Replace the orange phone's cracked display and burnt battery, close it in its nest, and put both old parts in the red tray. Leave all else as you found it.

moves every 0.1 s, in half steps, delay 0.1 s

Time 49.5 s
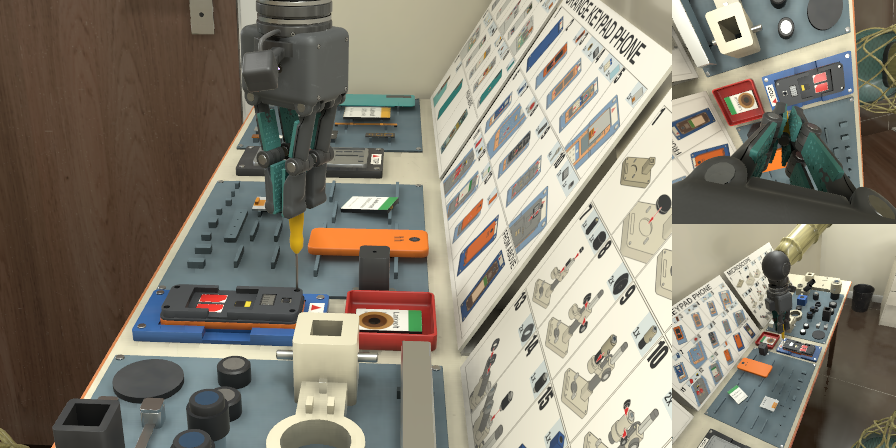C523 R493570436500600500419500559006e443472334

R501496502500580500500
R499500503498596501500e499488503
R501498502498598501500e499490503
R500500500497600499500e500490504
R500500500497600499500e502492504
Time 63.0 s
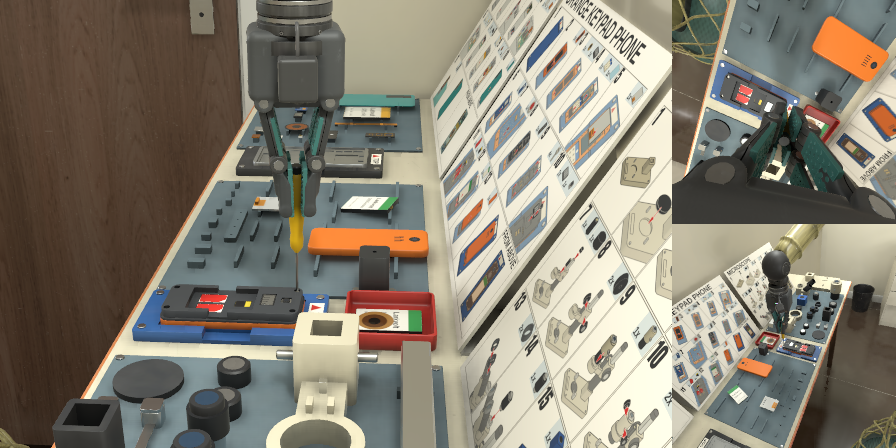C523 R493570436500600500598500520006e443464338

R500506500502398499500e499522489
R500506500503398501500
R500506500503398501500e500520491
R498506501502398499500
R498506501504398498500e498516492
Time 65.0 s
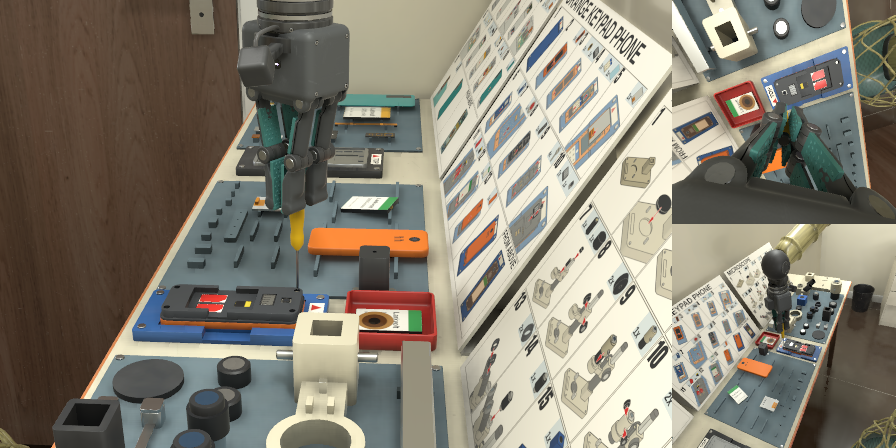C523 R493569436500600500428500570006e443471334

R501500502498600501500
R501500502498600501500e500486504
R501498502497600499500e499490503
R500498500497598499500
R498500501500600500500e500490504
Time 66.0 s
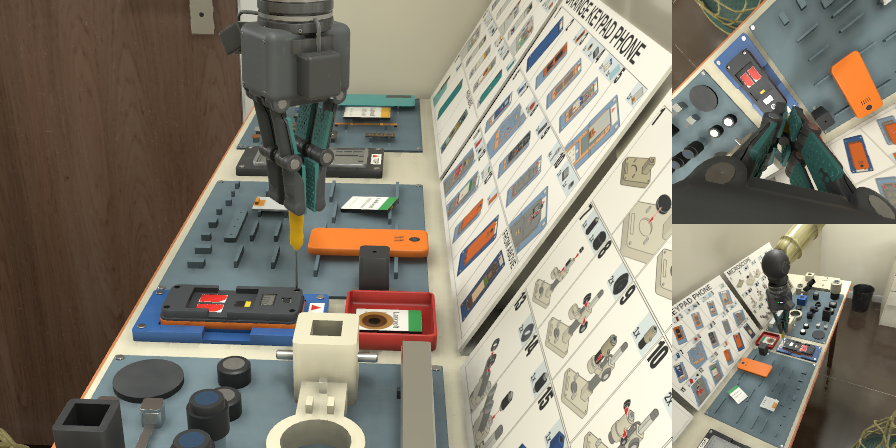C523 R493569436500600501589500546006e443464337

R500500500497600499500e502488508
R500498500498600501500
R500498500500600500500e500484509
R501498502498600501500
R498500501498600501500e501484511
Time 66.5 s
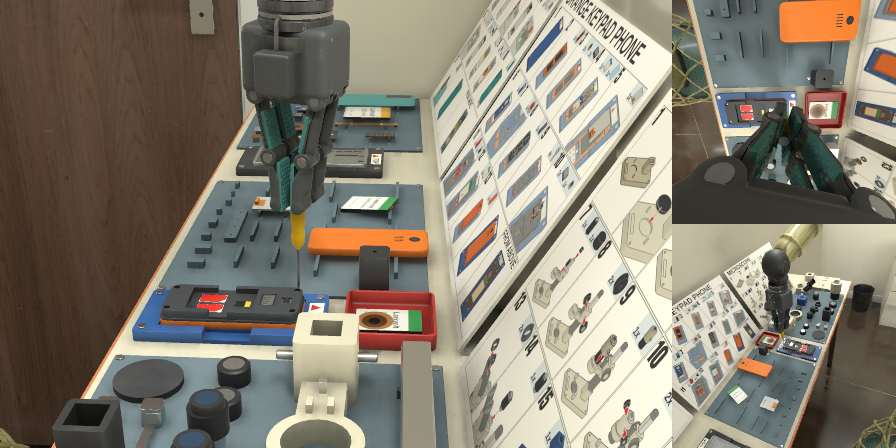C523 R493569436500600500589500454006e443460339

R501498502498598501500
R500500500498600501500e500482509
R498500501498600501500e500482509
R498500501497600499500e499478512
R500498500497600499500
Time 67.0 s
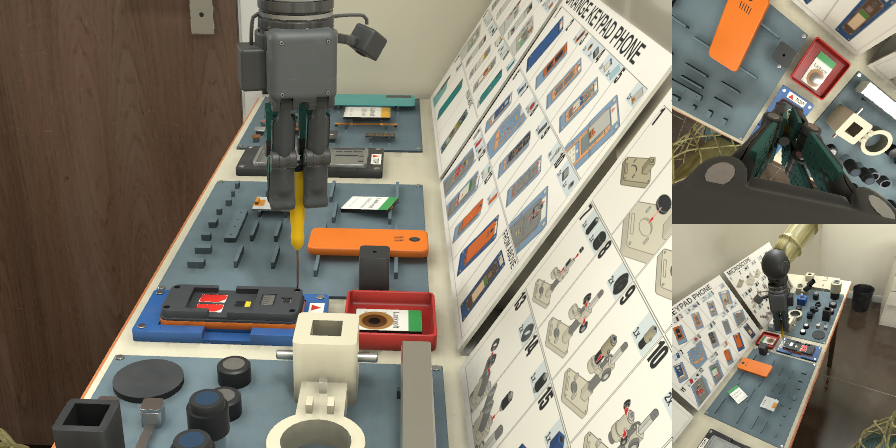C523 R493569436500600500513500401006e443455342

R500498500500602500500e498474514
R500498500500604500500e500480513
R498500501498604501500e501478517
R498500501498604501500e501474522
R501498502498604501500e499470522
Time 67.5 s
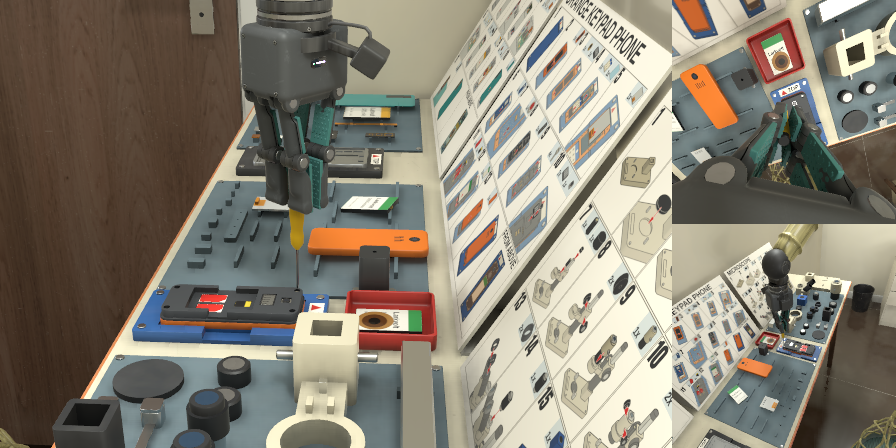C523 R493569436500600500425500434006e443448347

R499498503498604501500e498466525
R498500501497584499500e499474522
R500502500499544498500
R500504500
R500506500
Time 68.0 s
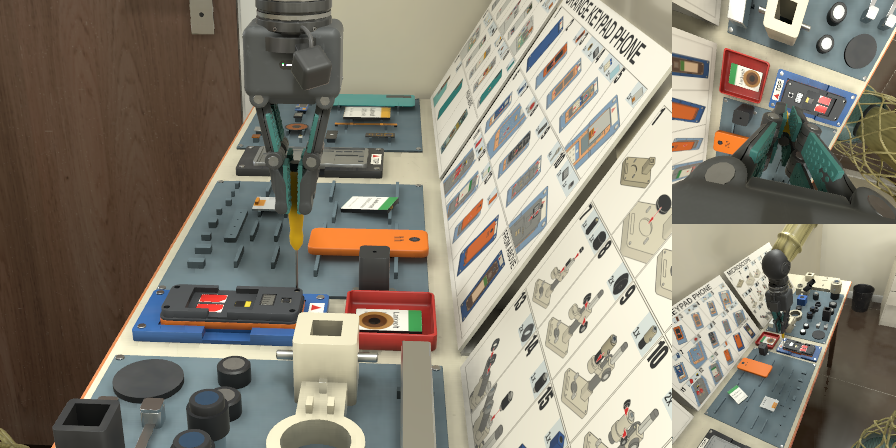C523 R493569436500600500400500506006e443441352

R500508500
hold
hold
R500506500501456502500e503518488
R500506500501412502500e504534476
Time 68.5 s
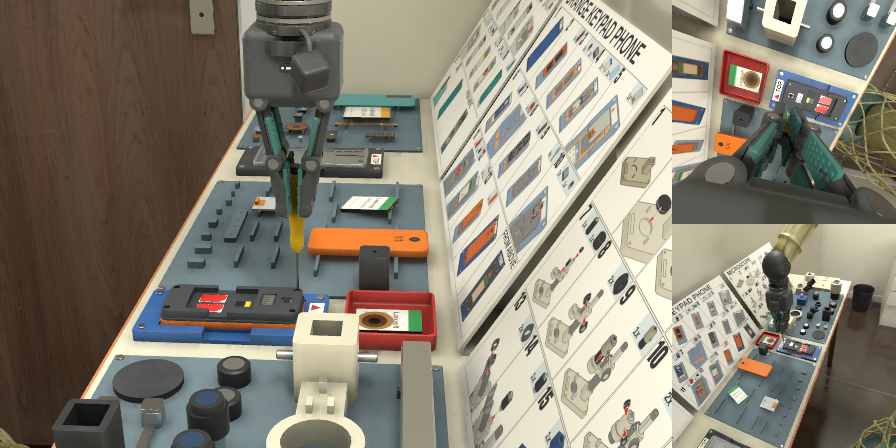C523 R493570436500600500400500507006e443442352

R498506501502396499500
R498506501502394499500e500532476
R500506500503394501500
R502506499501392502500e502534477
R500506500503394501500
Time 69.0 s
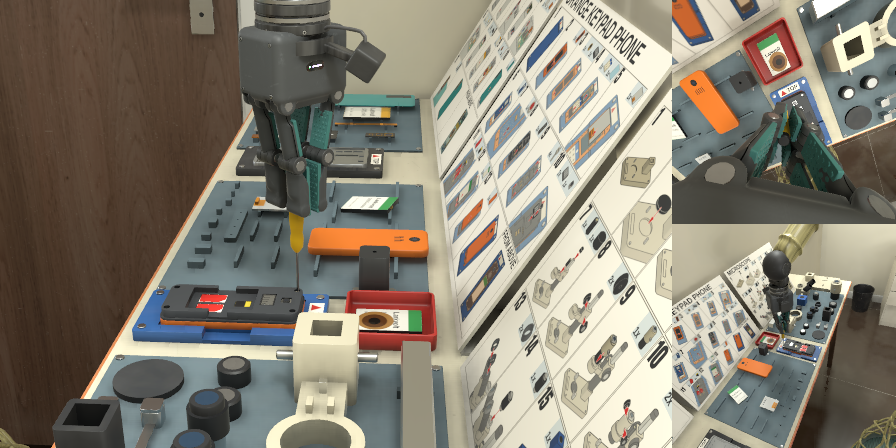C523 R493570436501600500434500425006e443449347

R500506500502396499500e501528482
R500506500502398499500
R500506500500398500500e501528484
R500506500502398499500
R500506500502398499500e500524487
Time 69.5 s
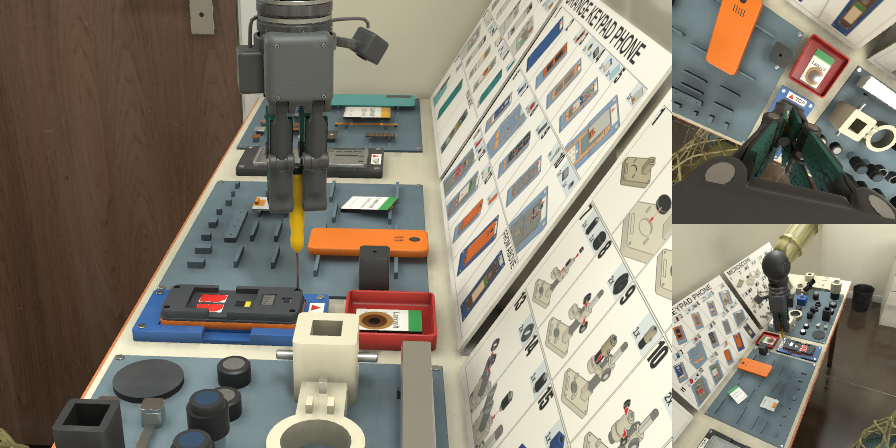C523 R493570436500600500526500403006e443456342

R500506500502398499500
R501506502500398500500e502522490
R501506502500398500500
R500506500502398499500e499522489
R500506500503398501500
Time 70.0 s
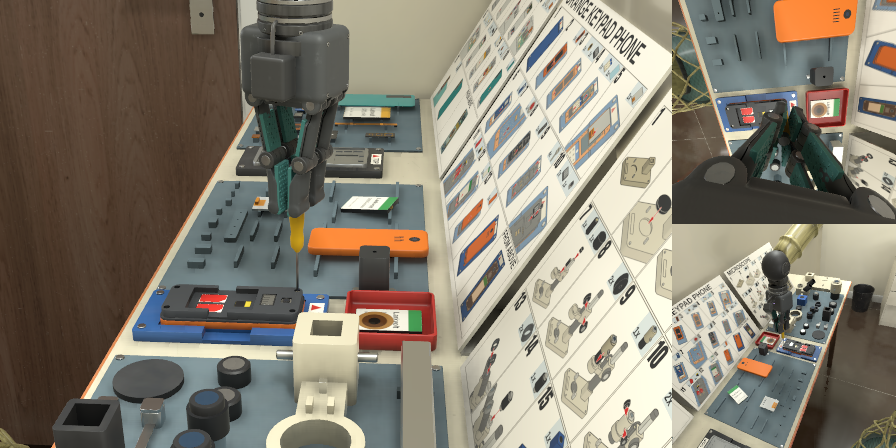C523 R493570436500600500594500465006e443460340

R500506500502398499500e499522489
R500506500502398499500
R500506500502398499500e499520489
R500506500502398499500
R500506500502398499500e500518491
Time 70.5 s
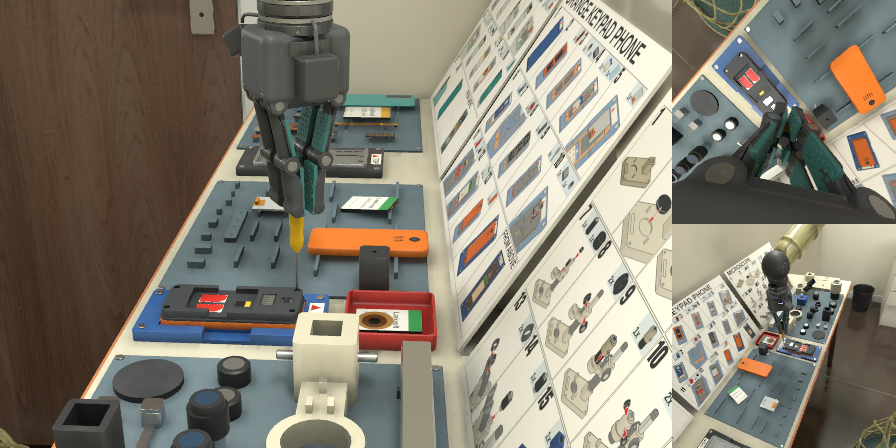C523 R493570436500600500582500557006e443465337

R500506500503398501500
R500506500503400501500e498516492
R498506501502398499500e498518492
R498506501502398499500e500522491
R500506500503398501500
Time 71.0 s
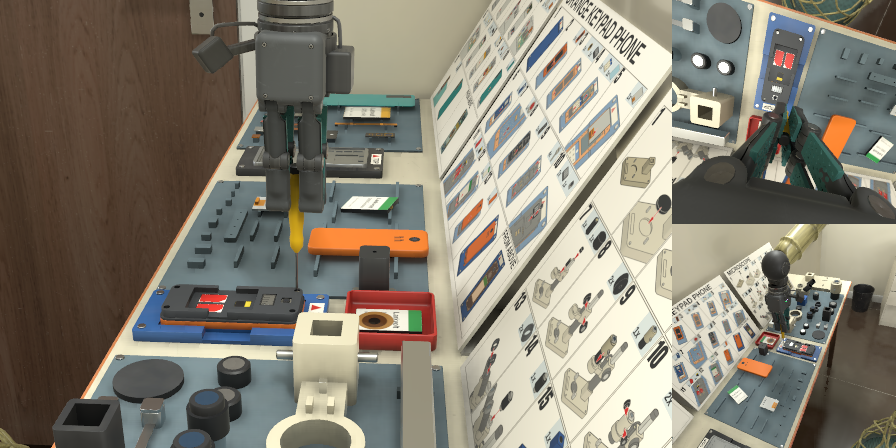C523 R493570436500600500501500600006e443468336

R500504500503398501500e500514496
R500504500502398499500
R500506500502418499500e501512497
R500506500500458500500
hold
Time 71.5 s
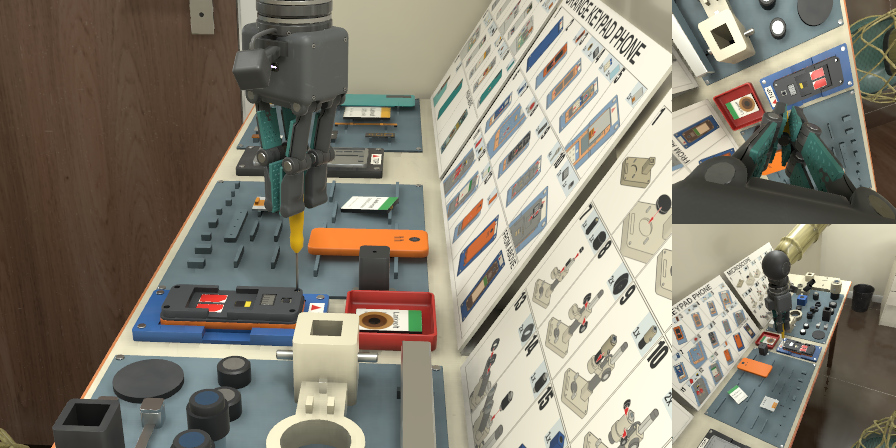C523 R493570436500600500422500563006e443471334

hold
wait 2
R500500500
R500496500
R498496496
R498496492
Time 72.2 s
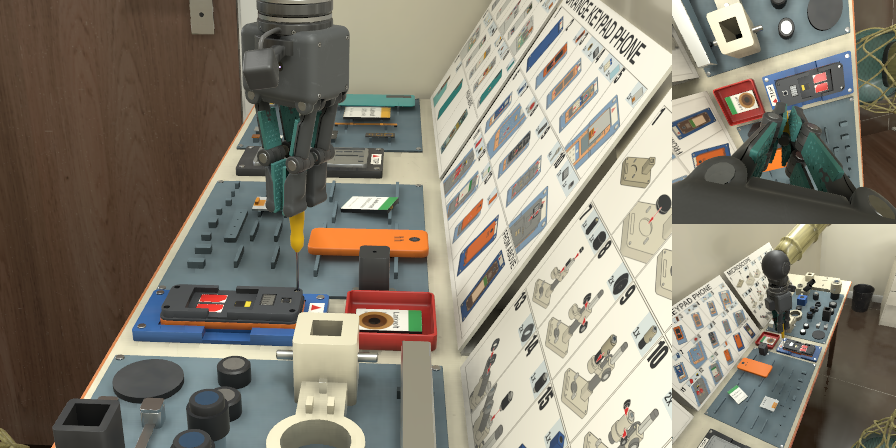C523 R493569436500600500419500559006e443471334

R499498489
R499498489501506502500
R499498494500542500500e496504495
R499498498498582501500
R497498499498598501500e500492504
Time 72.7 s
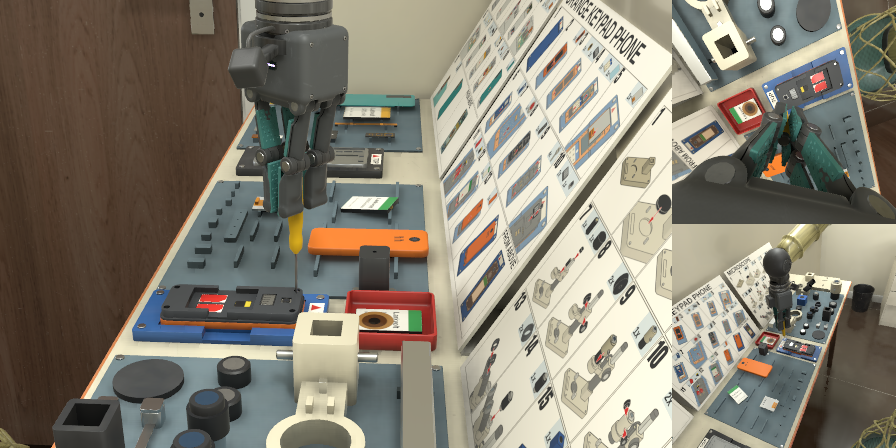C523 R493569433500600500435500576006e441471332

R500496500498600501500
R501496497497602499500e496486500
R501496497497602499500
R498498496498600501500e495488498
R500498496498600501500
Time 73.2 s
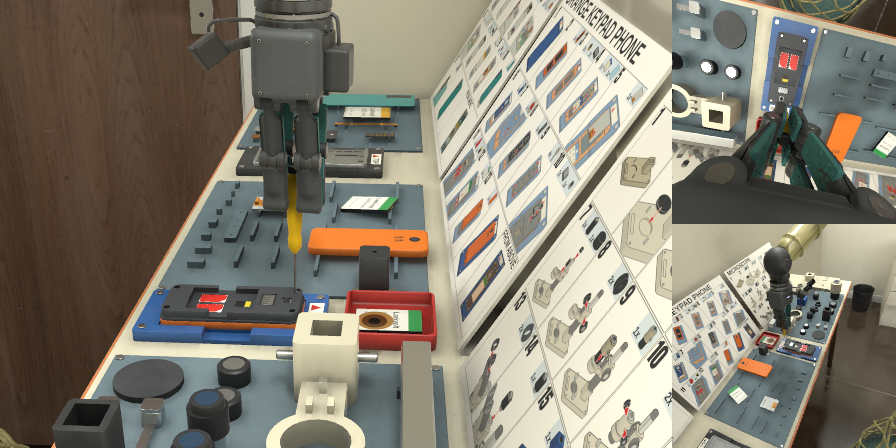C523 R493568433500600500525500597006e441467333

R499498494498602501500e495488498
R499498494497602499500e495490498
R499498494497602499500
R499498494498602501500e496488500
R499498494498600501500
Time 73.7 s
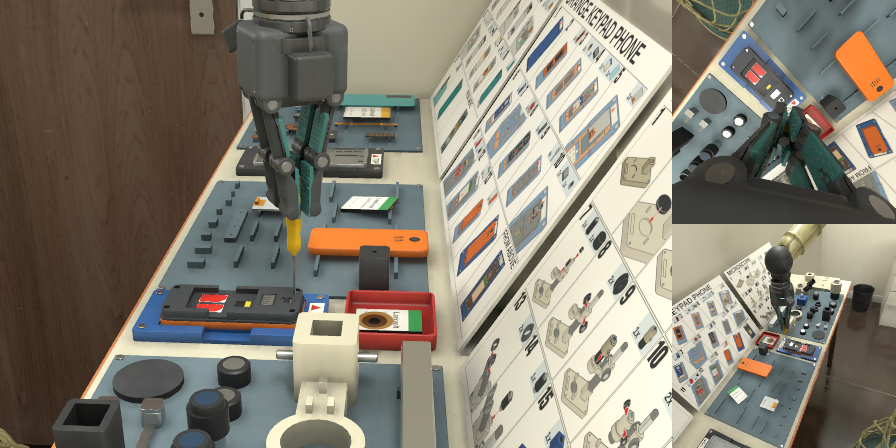C523 R492568431500600500594500533006e439464333

R501498493497600499500e493482499
R499498494497602499500
R498500492498602501500e494484501
R499498494500602500500e493486499
R498500492498602501500e496488500
